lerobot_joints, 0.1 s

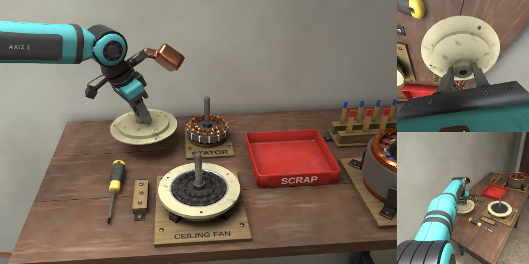R joints -53 -9 114 -1 55 1, 406 456 102, 21 26 -94, -79 61 0, 41. Camera 841 -394 639, -26 80 -53, 95 30 -3
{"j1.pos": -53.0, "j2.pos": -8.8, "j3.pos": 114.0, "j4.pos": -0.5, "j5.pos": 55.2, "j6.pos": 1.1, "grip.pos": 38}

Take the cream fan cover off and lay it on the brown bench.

{"j1.pos": -54.0, "j2.pos": -7.6, "j3.pos": 118.2, "j4.pos": 0.4, "j5.pos": 49.9, "j6.pos": -0.3, "grip.pos": 28}
